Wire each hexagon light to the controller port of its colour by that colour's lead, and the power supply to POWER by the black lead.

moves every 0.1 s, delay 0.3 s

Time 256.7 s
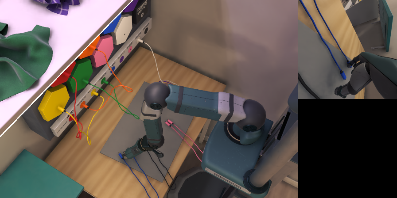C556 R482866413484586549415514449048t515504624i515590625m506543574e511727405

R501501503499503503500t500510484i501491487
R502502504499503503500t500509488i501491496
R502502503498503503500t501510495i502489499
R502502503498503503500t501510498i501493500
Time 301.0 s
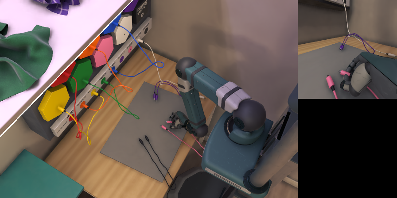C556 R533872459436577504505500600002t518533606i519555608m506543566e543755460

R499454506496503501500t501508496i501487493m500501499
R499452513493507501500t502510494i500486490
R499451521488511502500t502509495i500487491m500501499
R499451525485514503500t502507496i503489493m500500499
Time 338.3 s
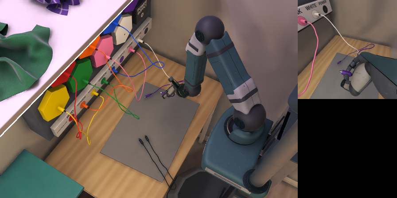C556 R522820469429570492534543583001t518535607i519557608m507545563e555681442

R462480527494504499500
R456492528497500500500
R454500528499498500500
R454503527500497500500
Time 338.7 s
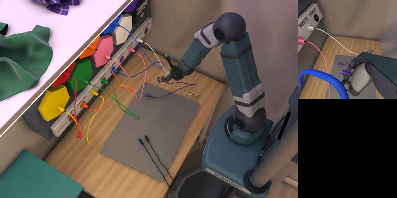C556 R516800476427568495550558564001t518535607i519557608m507545563e564668429

R455503527500496500500
R456503527500497500500
R457504526500497501500
R464503521501498501500
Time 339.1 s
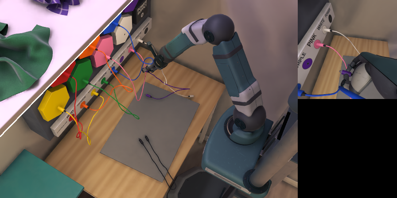C556 R497797488428568492551561561001t518535607i519557608m507545563e556675434

R474502515
R487500508
R496500503
hold
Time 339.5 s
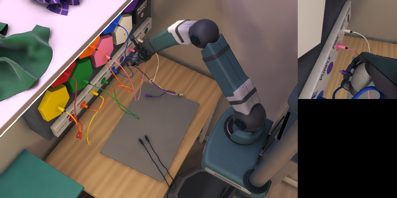C556 R477799500428569488548561564001t518535607i519557608m507545563e548685440

hold
hold
hold
hold
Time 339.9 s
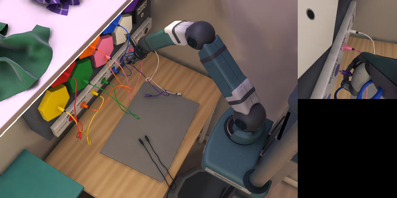C556 R473799502428568488547561564001t518535607i519557608m507545563e546688441

hold
hold
hold
hold
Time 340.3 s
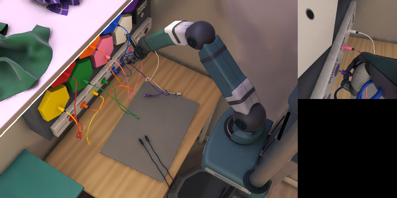C556 R473799502428568488547561564001t518535607i519557608m507545563e546688441

hold
hold
hold
R499499501
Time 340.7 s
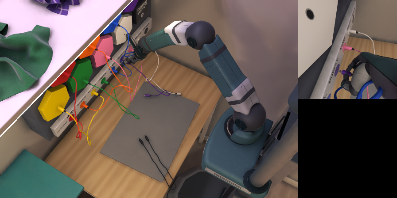C556 R473799502428568488547561564001t518535607i519557608m507545563e546688441

R497499503
hold
R498500502
R498500501
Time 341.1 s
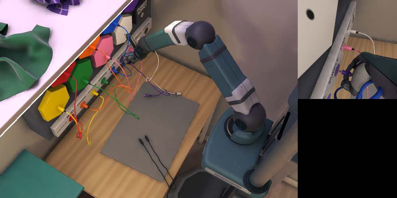C556 R473799502428568488547561564001t518535607i519557608m507545563e546688441

R497500501
R497499501
R497499501
R498500502
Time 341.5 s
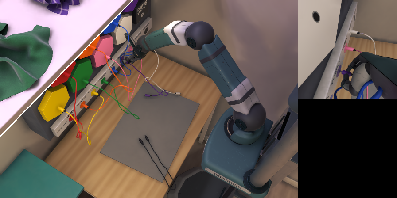C556 R472799503428568488547561564001t518535607i519557608m507545563e545688441

R498501503
hold
R498499502
R497499502
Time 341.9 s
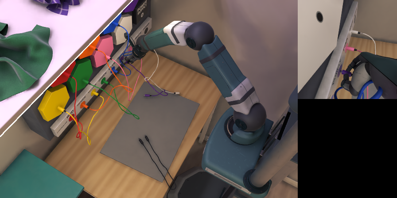C556 R471799503428568488547561564001t518535606i519557608m507545563e545689441

R497499503
hold
R498499502
hold
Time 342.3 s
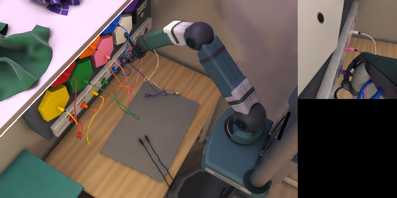C556 R471799503428568488547561564001t517535607i519557608m507545563e545689441

hold
R496499502500500500500
R494499503
R493499504
R492499505
